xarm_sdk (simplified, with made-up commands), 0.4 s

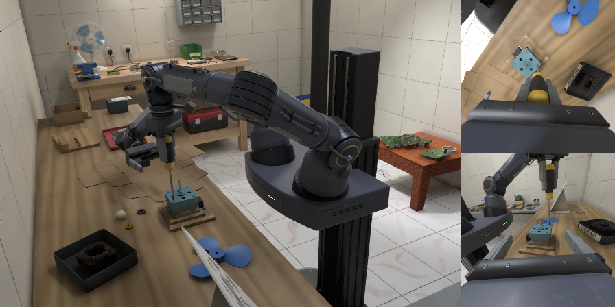R 469 -198 131, -26 96 -7, 97 26 0, 110. L 469 -18 225, 1 0 -100, 76 65 1, 29. Base. Camera 698 995 640, -36 -85 -38, -91 40 -5
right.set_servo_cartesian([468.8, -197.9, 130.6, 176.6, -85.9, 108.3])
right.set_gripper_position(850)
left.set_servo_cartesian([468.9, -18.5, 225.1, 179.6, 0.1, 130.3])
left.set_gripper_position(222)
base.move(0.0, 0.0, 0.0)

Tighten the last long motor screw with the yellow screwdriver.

right.set_servo_cartesian([468.9, -198.0, 130.7, 176.5, -85.9, 108.5])
left.set_servo_cartesian([469.4, -16.9, 235.2, 179.8, 0.0, 142.8])
left.set_gripper_position(0)
base.move(0.1, 0.0, 0.0)
